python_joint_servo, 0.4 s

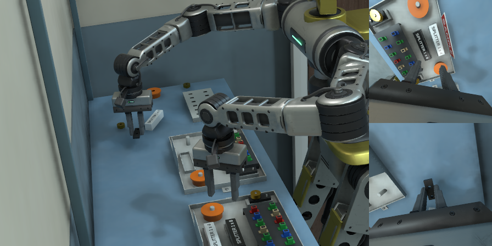R joints 84 32 -95 71 -93 81 -38, 544 -200 57, 0 0 -100, 98 -21 1, 19. L joints 106 65 -113 118 -88 79 108, 382 276 112, 0 0 -100, 83 -55 0, 47. Torso joints 439. Base. Camera 579 1427 897, -10 -88 -46, -98 16 -10
right.servo_j([1.462, 0.564, -1.653, 1.244, -1.619, 1.406, -0.666])
right.gripper.move(0.019)
left.servo_j([1.850, 1.133, -1.979, 2.054, -1.535, 1.379, 1.876])
left.gripper.move(0.047)
torso.move(0.439)
base.move(0.000, 0.000, 0.000)

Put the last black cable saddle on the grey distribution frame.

right.servo_j([1.545, 0.802, -1.685, 1.805, -1.616, 1.444, 0.206])
right.gripper.move(0.013)
left.servo_j([1.855, 1.134, -1.976, 2.055, -1.530, 1.386, 1.876])
torso.move(0.437)
